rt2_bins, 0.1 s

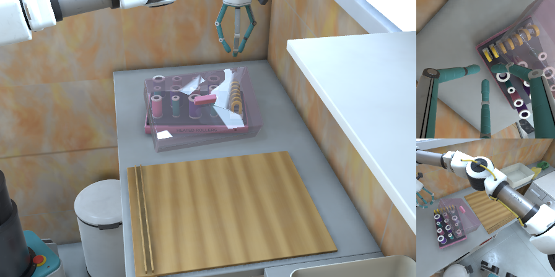R 728 -290 1005, -2 0 -100, -97 24 2, 24, tips 0 -18 200, 15 9 200, -16 9 200. Base. Camera -327 -1226 1678, 58 57 -58, 71 -71 0

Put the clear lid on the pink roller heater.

0 128 128 124 128 128 128 220 128 128 128 128 128 128 128 128 128 128 128 128
